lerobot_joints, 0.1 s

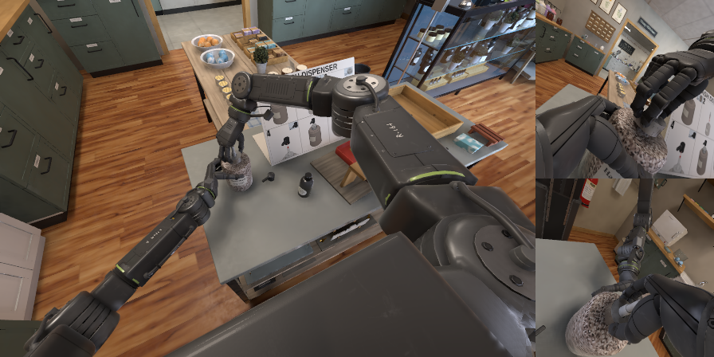R joints 84 28 -99 60 129 -75 -93, 559 -121 1005, 0 0 -100, -43 90 0, 34, tips 14 16 104, 20 63 105, 5 63 105, -8 34 52, -17 34 47. L joints 35 16 -66 82 -27 -17 148, 561 -108 958, 20 -94 -26, -98 -21 0, 81, tips 13 14 101, 17 -88 104, 3 -87 106, -10 -84 103, -23 -83 88. Torso joints 822. Base. Head -25 54. Camera 121 -32 1483, 53 -25 -81, -42 -91 0
{"right_j1.pos": 84.2, "right_j2.pos": 28.0, "right_j3.pos": -99.5, "right_j4.pos": 60.1, "right_j5.pos": 129.4, "right_j6.pos": -75.2, "right_j7.pos": -92.5, "right_grip.pos": 43, "right_thumb_x.pos": 13.8, "right_thumb_y.pos": 15.9, "right_thumb_z.pos": 104.5, "right_index_x.pos": 19.9, "right_index_y.pos": 62.8, "right_index_z.pos": 105.1, "right_middle_x.pos": 5.0, "right_middle_y.pos": 63.1, "right_middle_z.pos": 104.7, "right_ring_x.pos": -8.1, "right_ring_y.pos": 33.8, "right_ring_z.pos": 52.2, "right_little_x.pos": -17.5, "right_little_y.pos": 33.6, "right_little_z.pos": 47.1, "left_j1.pos": 34.9, "left_j2.pos": 16.4, "left_j3.pos": -65.9, "left_j4.pos": 82.1, "left_j5.pos": -27.1, "left_j6.pos": -17.4, "left_j7.pos": 148.4, "left_grip.pos": 100, "left_thumb_x.pos": 13.2, "left_thumb_y.pos": 13.9, "left_thumb_z.pos": 101.3, "left_index_x.pos": 17.3, "left_index_y.pos": -88.4, "left_index_z.pos": 104.4, "left_middle_x.pos": 3.3, "left_middle_y.pos": -86.6, "left_middle_z.pos": 105.6, "left_ring_x.pos": -10.2, "left_ring_y.pos": -84.1, "left_ring_z.pos": 102.6, "left_little_x.pos": -23.4, "left_little_y.pos": -82.9, "left_little_z.pos": 88.5, "t1.pos": 822.3, "forward.pos": 0.0, "left.pos": 0.0, "turn_left.pos": 0.0, "pan.pos": -24.9, "tilt.pos": 54.0}

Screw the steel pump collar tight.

{"right_j1.pos": 86.4, "right_j2.pos": 36.4, "right_j3.pos": -103.0, "right_j4.pos": 75.2, "right_j5.pos": 125.8, "right_j6.pos": -55.0, "right_j7.pos": -66.9, "right_grip.pos": 24, "right_thumb_x.pos": 16.6, "right_thumb_y.pos": 51.4, "right_thumb_z.pos": 90.5, "right_index_x.pos": 17.9, "right_index_y.pos": 44.8, "right_index_z.pos": 100.1, "right_middle_x.pos": 4.8, "right_middle_y.pos": 45.9, "right_middle_z.pos": 98.8, "right_ring_x.pos": -8.1, "right_ring_y.pos": 33.8, "right_ring_z.pos": 50.2, "right_little_x.pos": -17.5, "right_little_y.pos": 33.0, "right_little_z.pos": 45.7, "left_j1.pos": 34.8, "left_j2.pos": 16.1, "left_j3.pos": -65.7, "left_j4.pos": 81.7, "left_j5.pos": -27.4, "left_j6.pos": -17.2, "left_j7.pos": 148.4, "left_grip.pos": 91, "left_thumb_x.pos": 11.6, "left_thumb_y.pos": 2.7, "left_thumb_z.pos": 103.4, "left_index_x.pos": 17.0, "left_index_y.pos": -80.4, "left_index_z.pos": 106.4, "left_middle_x.pos": 3.3, "left_middle_y.pos": -85.3, "left_middle_z.pos": 105.8, "left_ring_x.pos": -10.0, "left_ring_y.pos": -81.9, "left_ring_z.pos": 103.0, "left_little_x.pos": -23.8, "left_little_y.pos": -84.6, "left_little_z.pos": 87.5, "t1.pos": 822.4, "forward.pos": -0.1, "left.pos": 0.0, "turn_left.pos": 0.0, "pan.pos": -24.9, "tilt.pos": 54.0}
